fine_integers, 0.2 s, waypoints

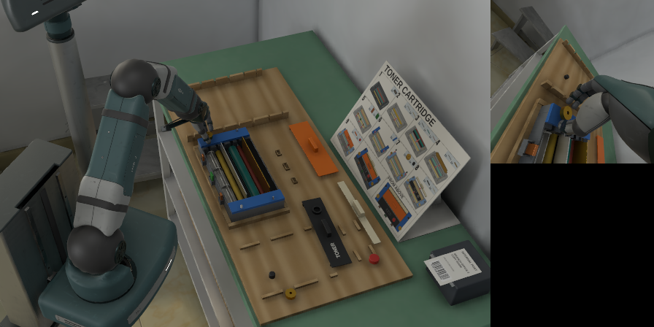R -2 620 83, 25 12 -96, -44 90 0, 36, tips 15 21 124, 24 72 125, 6 72 126. Base. Camera 675 -641 1386, -29 65 -71, 92 40 0
-161,61989,8271,-6467,27909,911,3582,1498,2133,12426,2369,7185,12533,621,7244,12560,0,0,0

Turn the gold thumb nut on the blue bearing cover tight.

-208,61889,8061,-6438,27894,901,3290,1556,2482,12381,2367,7031,12534,621,6994,12510,-1,0,0
